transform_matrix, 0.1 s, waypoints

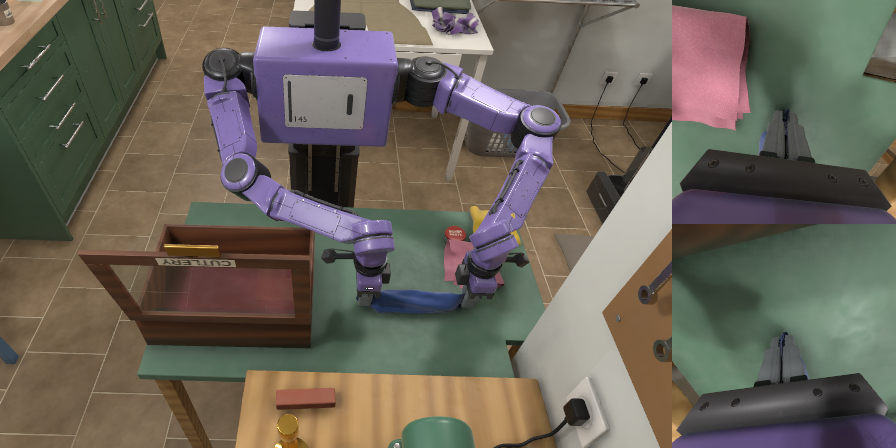R 522 106 25, 0 0 -100, -100 -1 0, 6. L 520 344 26, 0 0 -100, 100 1 0, 8. Base. Camera 1131 8 931, -68 2 -73, -1 100 4
right matrix: 0.006 -1.000 0.002 0.522 -1.000 -0.006 0.003 0.106 -0.003 -0.002 -1.000 0.025; gripper: 0.006
left matrix: -0.008 1.000 0.002 0.520 1.000 0.008 0.000 0.344 0.000 0.002 -1.000 0.026; gripper: 0.008
base: 0.000 0.000 0.000

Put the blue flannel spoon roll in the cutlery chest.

right matrix: -0.001 -1.000 -0.001 0.522 -1.000 0.001 0.000 0.106 0.000 0.001 -1.000 0.041; gripper: 0.004
left matrix: -0.008 1.000 -0.001 0.520 1.000 0.008 -0.003 0.345 -0.003 -0.001 -1.000 0.042
